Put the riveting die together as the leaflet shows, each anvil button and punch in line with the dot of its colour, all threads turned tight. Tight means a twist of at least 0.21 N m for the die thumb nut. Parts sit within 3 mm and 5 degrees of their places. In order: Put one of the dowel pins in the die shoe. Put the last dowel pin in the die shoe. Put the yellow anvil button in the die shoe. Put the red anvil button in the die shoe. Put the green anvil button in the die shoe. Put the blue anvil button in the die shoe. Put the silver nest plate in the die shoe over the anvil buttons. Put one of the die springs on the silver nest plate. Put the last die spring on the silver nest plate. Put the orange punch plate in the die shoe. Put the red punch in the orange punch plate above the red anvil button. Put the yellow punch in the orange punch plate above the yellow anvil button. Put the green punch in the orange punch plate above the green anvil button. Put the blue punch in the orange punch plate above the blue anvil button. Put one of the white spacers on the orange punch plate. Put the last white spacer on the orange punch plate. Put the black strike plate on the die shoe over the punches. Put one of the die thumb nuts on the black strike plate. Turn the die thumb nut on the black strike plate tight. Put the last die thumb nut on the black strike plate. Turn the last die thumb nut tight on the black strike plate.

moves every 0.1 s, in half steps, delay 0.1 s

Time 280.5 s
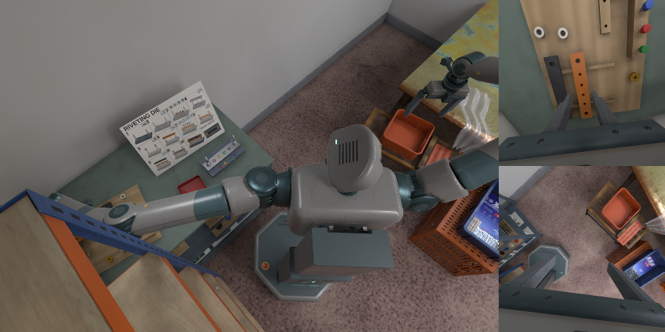C565 R671737419500600500600500497128e697630349 L315796318489599493553500415048e401702300

L503560495
L504554497
L504542497500500500500
L502524498
hold
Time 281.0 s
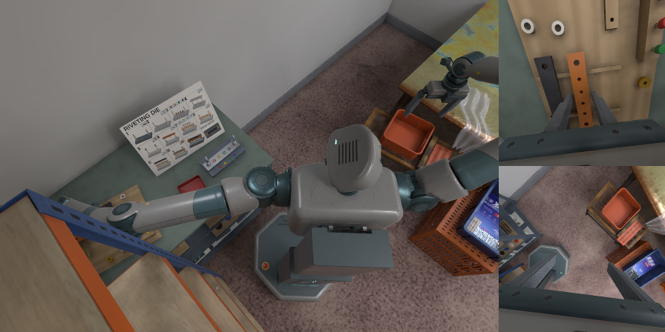C565 R670737419500600500600500497128e697630348 L316807318489599493554500416048e400709303

L502502498
hold
hold
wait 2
L502496498500500500460
L502496498500500500460
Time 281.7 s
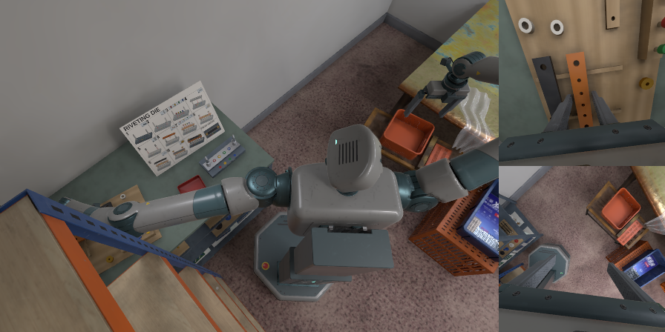C565 R671737419500600500600500497128e697630348 L316808318489599493554500416048e400710303

L502496498500500500460
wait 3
L504488499
L504470501
L518450516
L540436539500498500500
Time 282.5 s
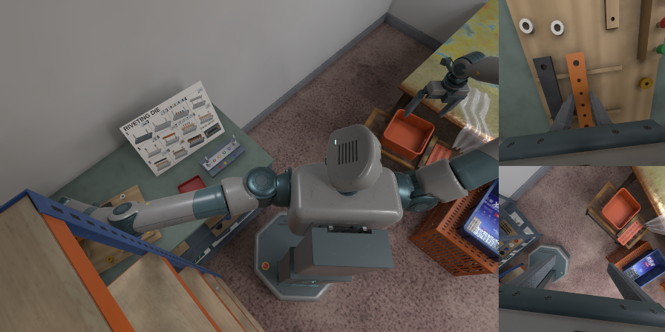C565 R670737419500600500600500497128e697630348 L316807318489599492554499416036e400709303

L564432566
L581438583500496500500
L593450596502496500500
L597462599502496500500
L601470599502496500500
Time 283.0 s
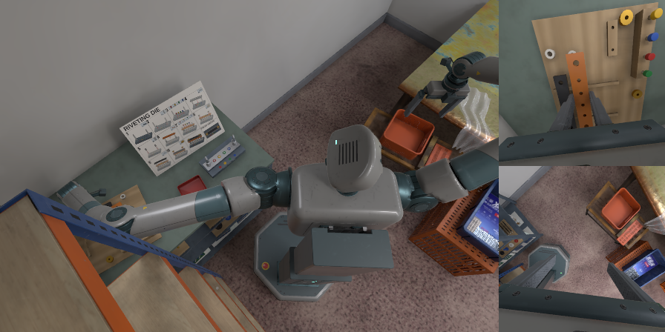C565 R671737419500600500600500497128e697630349 L327795330488599492555499417036e403696296

L605474598502496498500
L608474594502494498500
L610474591
L612474591500494498500
L612474589e496494515
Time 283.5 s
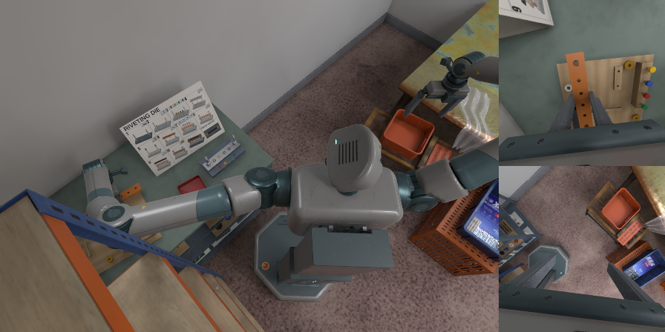C565 R671737419500600500600500497128e697630349 L350789352489599492558500419036e404687295

L613474587500496500500
L615474584502496500500
L617474582502496500500
L620474578502496498500
L622474577500496498500
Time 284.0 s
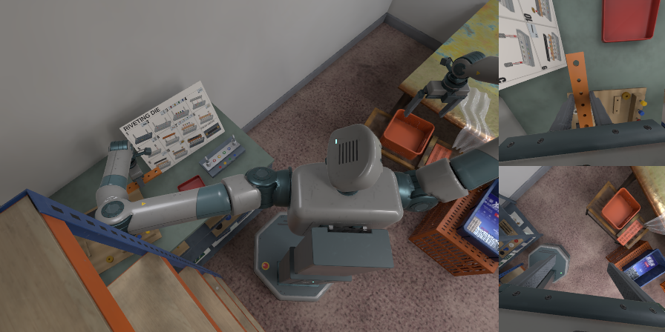C565 R671737419500600500600500497128e697630349 L372785369489599492561500420036e403687300

L622474573500494498500e484522547
L623474571
L625474569502496500500
L627476567500496500500
L628474564500496500500
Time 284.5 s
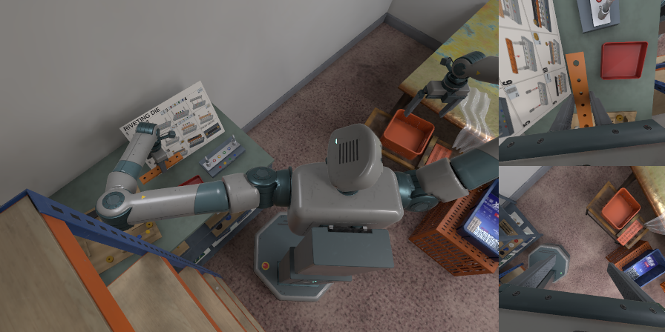C565 R670737419500600500600500497128e697630349 L397780384489599491563500422036e400691310

L628474562500496498500
L630474558500496498500
L631474556500494498500
L631474554
L633476552500496500500
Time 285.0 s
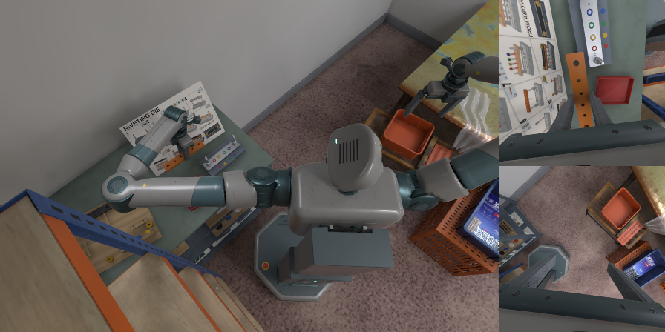C565 R671737419500600500600500497128e697630348 L420776396490599491565500424036e397697324

L634480549500496500500
L632490546502496500500
L627500542502496500500
L606514533
L578522521500498498500
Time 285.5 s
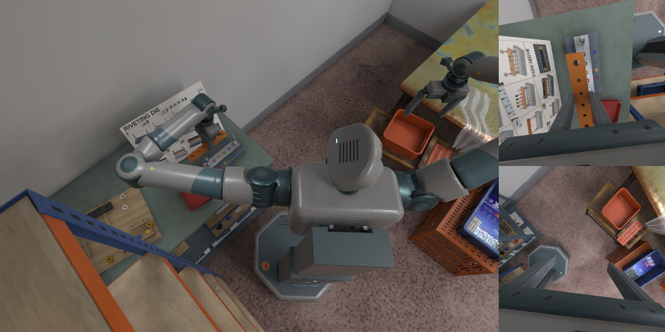C565 R671737419500600500600500497128e697630348 L449774407489599491568500427036e400711352

L546524512
L523514503
hold
hold
hold
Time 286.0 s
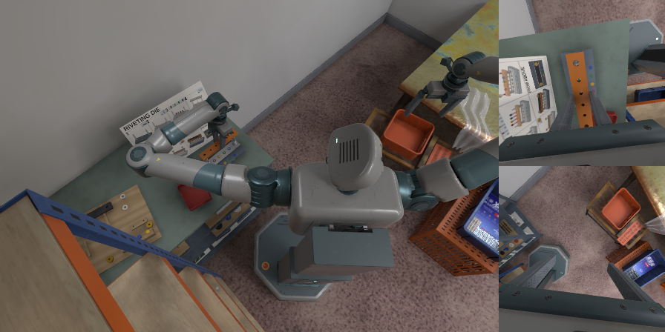C565 R671737419500600500600500497128e697630348 L457777409490599490568500427036e401714358

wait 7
L499498496
hold
hold
hold
hold
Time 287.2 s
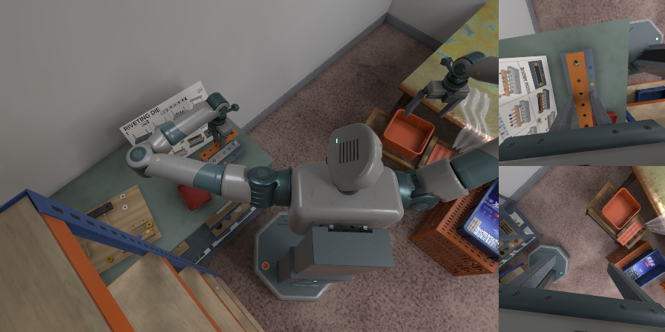C565 R671737419500600500600500497128e697630348 L456777409490599490568500427036e401714358

L502506500
L502516502500498502500
L502522500
L502524500
L502524498
L502524498e498500500
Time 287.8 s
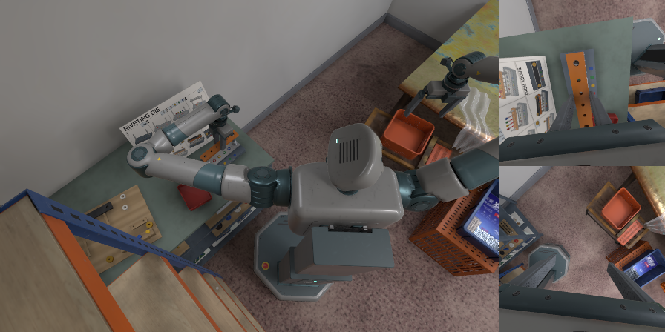C565 R671737419500600500600500497128e697630348 L457782410490599490569500428036e401716358

L502526498
L500528498
L502534498
L502538498
L502534498
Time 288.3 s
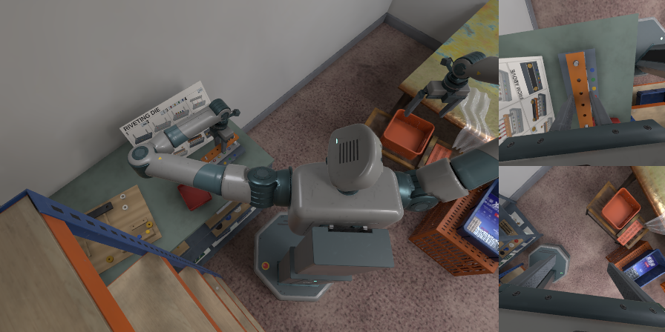C565 R671737419500600500600500497128e697630348 L457788410490599490569500427036e401716358

L502524498
L500512498
hold
L500500498500500500500
hold
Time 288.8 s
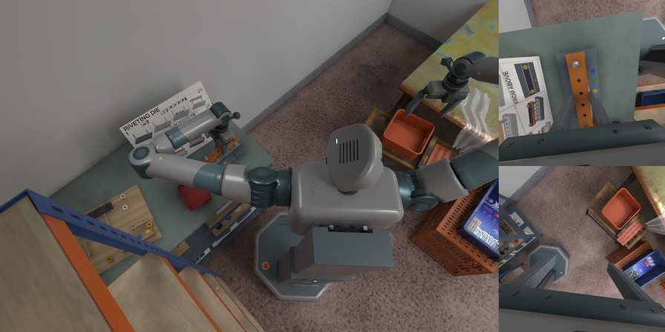C565 R671737419500600500600500497128e697630348 L457792410490599491569500428036e402717358

hold
L502502498500500500510
L502502498500500500508
hold
hold
L500494498
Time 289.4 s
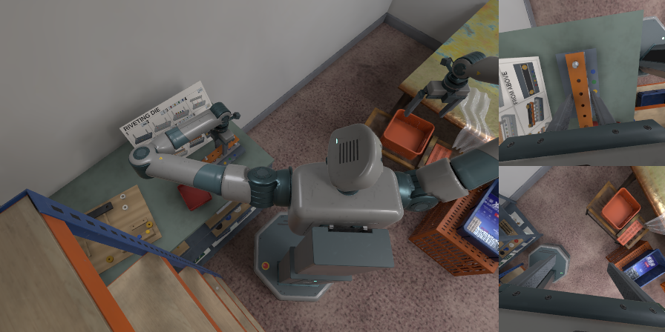C565 R671737419500600500600500497128e697630348 L457793410490599490569500428044e402718358

L500478498
L500456498
L502426498
L502406498
L502410498
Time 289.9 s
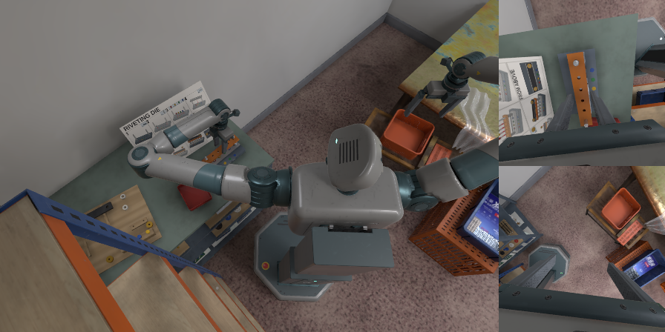C565 R671737419500600500600500497128e697630348 L457783410490599491569500428044e401715358

L500426498
L500456498
L500476498
hold
hold
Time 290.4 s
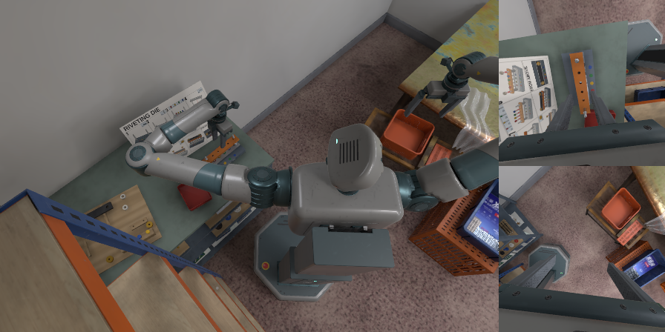C565 R671737419500600500600500497128e697630348 L457774410490599490569500428044e401713358

hold
hold
B505494500
B515485500
B526473501
B535465501
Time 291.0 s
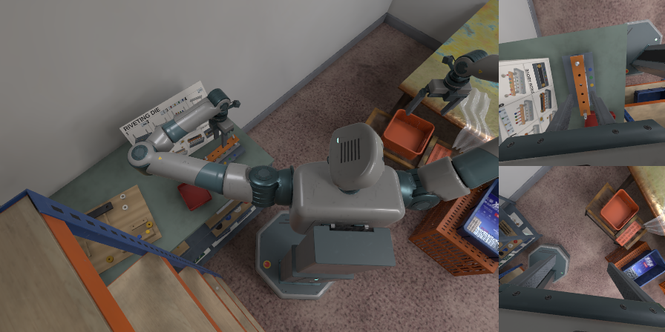C565 R673736422501600501600499497128e700630351 L459774412491599491569500428044e404713361

B541459501
B543456501
B541457501
B537462501
B530470501
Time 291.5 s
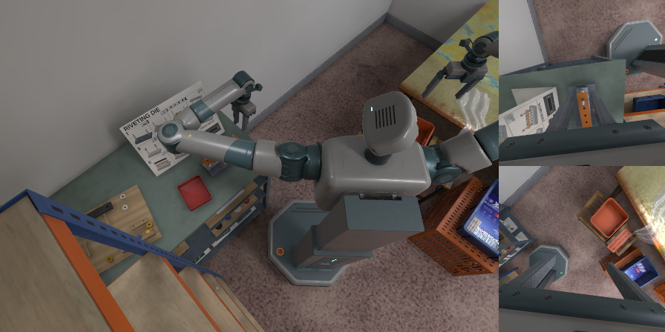C565 R699738446500600500600500497128e724630374 L485773435490599490569500428044e429713383

B520480500
B509491500
hold
hold
hold
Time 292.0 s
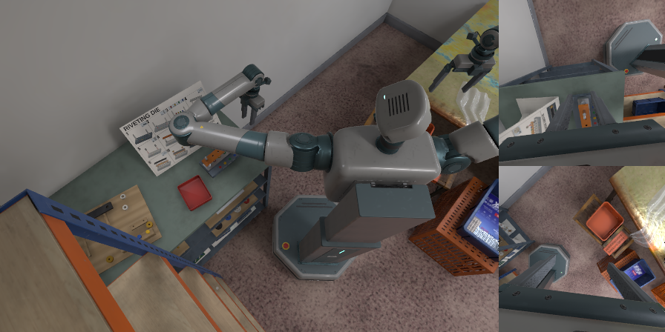C565 R703737450500600500600500497128e730630379 L489773439490599490569500428044e434713388

hold
hold
hold
hold
hold
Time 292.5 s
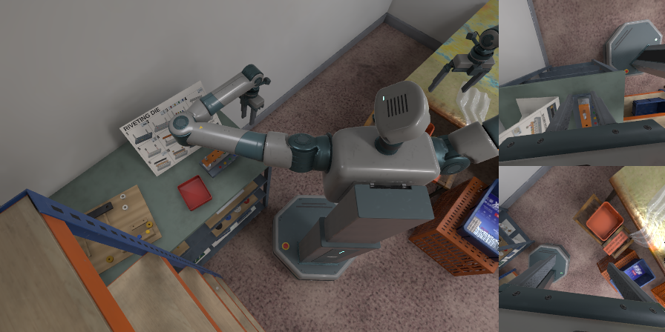C565 R703737451500600500600500497128e730630379 L490774440490599490569500428044e434713388

hold
hold
hold
L491484491500496500484
L475472481500492500500
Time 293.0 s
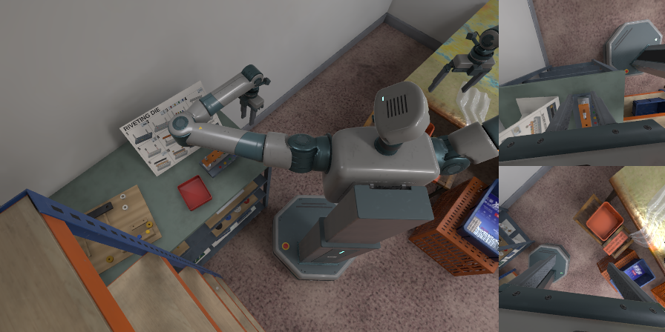C565 R703737450500600500600500497128e730630379 L489773439490599490570500428038e434713388

L446464461502484500500
L419470442502478498500
L399482427502470498500
L388494419502466498500
L385502415502464500500
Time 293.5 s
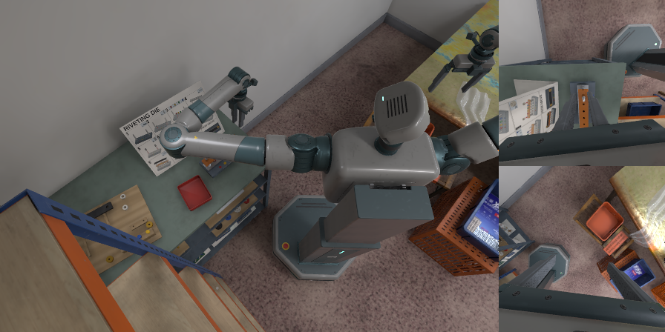C565 R703737450500600500600500497128e730630379 L476769430493599490578499438028e431706372

L385508413502464500500
L387510411504466499500e518438352
L388512408504464499500
L390512406504464499500
L392514404502464500500
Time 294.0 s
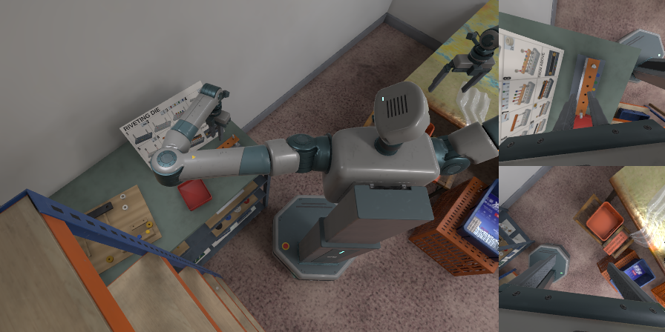C565 R703737450500600500600500497128e730630380 L453771413496599490591499459028e432692341

L394514404502464500500
L396512401504464501500e539468404
L397512399504464501500e540476410
L397512397504464501500e539482418
L399514395502464502500e537486428
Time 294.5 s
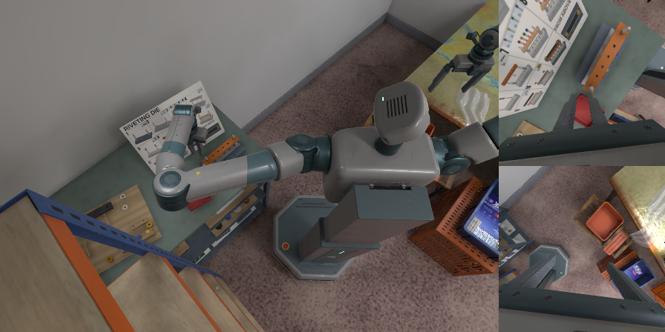C565 R703737450500600500600500497128e730630380 L431774394499600492599499484028e440684320

L400512393502464502500e535490435
L404512392502464502500e532496441
L406512390502464502500
L408514390502464502500
L410514387502464502500
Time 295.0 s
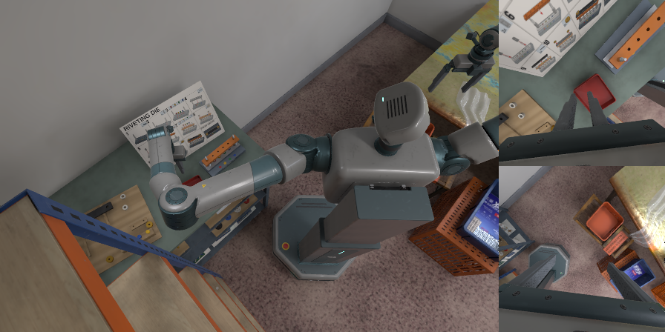C565 R703737450500600500600500497128e730630380 L411777373501600494600499509028e447682306

L409514385502464502500
L413512383502464502500e519518465
L413512383503464504500
L417512382503464504500
L419512380503464504500
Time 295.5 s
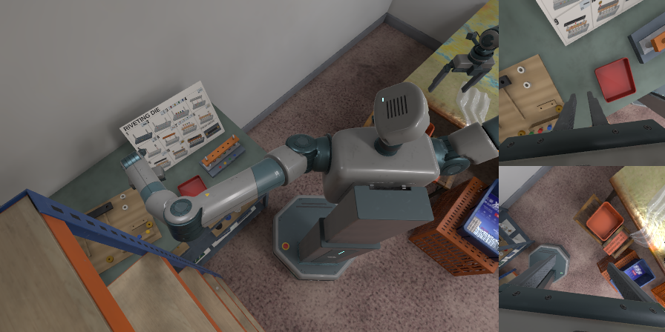C565 R703737450500600500600500497128e730630380 L391781347502600497593499536028e451686298

L421512378503464504500
L423514377503464504500
L424514377501464504500
L426518377501464504500
L428522377501466504500
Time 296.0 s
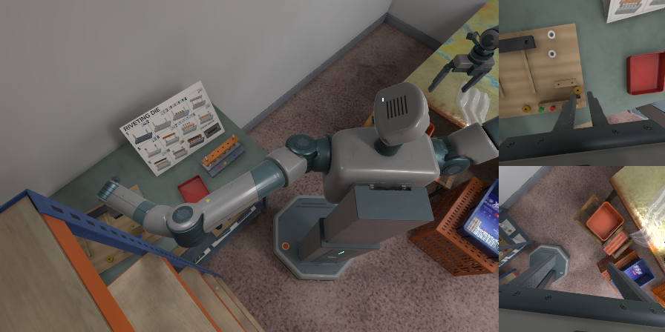C565 R703737450500600500600500497128e730630380 L377783325502600499583499556028e452691296

L435532384501468504500
L443540395501472504500
L457544421500478502500
L473540447498486502500
L486526474498492502500
